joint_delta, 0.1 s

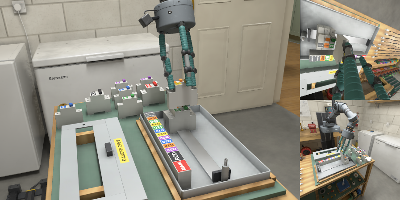R joints -3 -4 54 66 -49 78 -62, 686 -54 174, 0 -41 -91, 87 -46 21, 53. Torso joints 872. Base. Camera 438 -702 428, 21 89 -40, 97 -25 -5

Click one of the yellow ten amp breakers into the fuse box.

R510503529512505447530490 B500500500
